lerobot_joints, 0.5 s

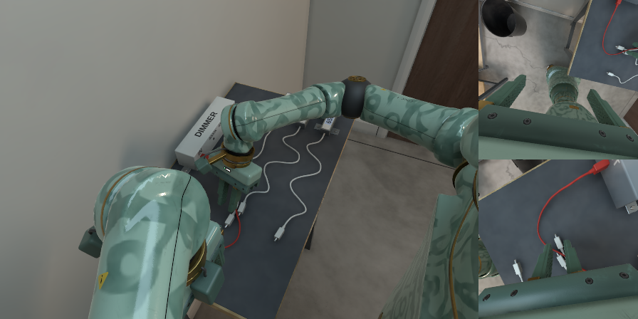R joints 79 35 -66 99 113 -102 15, 524 -101 76, 9 34 -94, 97 -23 1, 21. L joints 146 37 -108 106 164 -112 100, 416 161 293, 1 0 -100, 0 -100 0, 110. Torso joints 292. Base. Camera 272 257 743, 32 -55 -77, -90 -43 -7
{"right_j1.pos": 79.2, "right_j2.pos": 34.8, "right_j3.pos": -65.9, "right_j4.pos": 99.0, "right_j5.pos": 112.7, "right_j6.pos": -102.1, "right_j7.pos": 14.5, "right_grip.pos": 19, "left_j1.pos": 145.8, "left_j2.pos": 37.3, "left_j3.pos": -108.3, "left_j4.pos": 106.5, "left_j5.pos": 163.8, "left_j6.pos": -111.5, "left_j7.pos": 100.3, "left_grip.pos": 100, "t1.pos": 292.2, "forward.pos": 0.0, "left.pos": 0.0, "turn_left.pos": 0.0}

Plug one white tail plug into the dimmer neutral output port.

{"right_j1.pos": 75.8, "right_j2.pos": 32.9, "right_j3.pos": -65.6, "right_j4.pos": 98.1, "right_j5.pos": 113.1, "right_j6.pos": -102.1, "right_j7.pos": 3.3, "right_grip.pos": 19, "left_j1.pos": 145.8, "left_j2.pos": 37.3, "left_j3.pos": -108.3, "left_j4.pos": 106.5, "left_j5.pos": 163.8, "left_j6.pos": -111.5, "left_j7.pos": 100.3, "left_grip.pos": 100, "t1.pos": 292.1, "forward.pos": 0.0, "left.pos": 0.0, "turn_left.pos": 0.0}
